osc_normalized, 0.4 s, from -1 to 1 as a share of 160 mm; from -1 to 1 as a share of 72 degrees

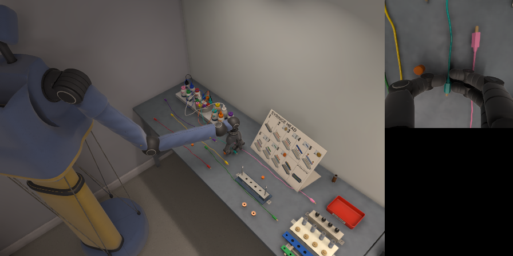R 407 -938 2, 0 -1 -100, 72 -69 1, 7, tips 0 -17 159, 15 10 160, -15 15 160. Base. Camera -764 -1083 1402, 67 24 -70, 23 -97 -10

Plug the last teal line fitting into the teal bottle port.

[0.000, 0.000, 0.000, 0.000, 0.000, 0.000, 1.00, 0.000, 0.032, -0.011, 0.000, 0.009, -0.006, 0.000, -0.036, -0.010, 0.000, 0.000, 0.000]
